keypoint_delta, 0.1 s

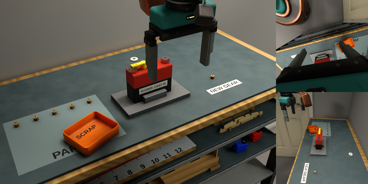R 74 296 522, 0 100 0, -89 0 -45, 110. Camera 520, -1 56 83, 100 2 0

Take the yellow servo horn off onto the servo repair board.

R500500500465501481536501518
